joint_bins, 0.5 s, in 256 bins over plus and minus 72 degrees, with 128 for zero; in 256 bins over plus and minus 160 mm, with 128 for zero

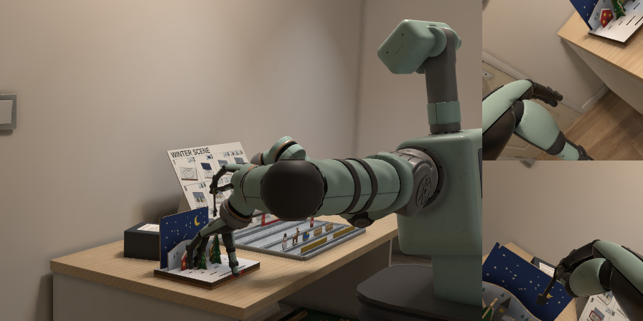R joints 60 18 -33 103 34 -103 92, 604 -9 202, 43 19 -89, 91 -9 42, 0, tips 18 53 95, 19 62 107, 4 61 106. L joints 19 95 -17 140 74 -74 86, 403 311 124, 0 0 -100, -100 0 0, 81, tips 13 10 103, 18 -89 104, 3 -90 105. Torso joints 214. Base. Camera -323 1403 508, 52 -84 -13, -85 -53 4

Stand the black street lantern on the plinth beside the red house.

142 117 103 103 119 138 150 0 128 128 128 128 128 128 128 128 128 128 128 128 128 128 127 128 255 128 128 128 128 128 128 128 128 128 128 128 128 128
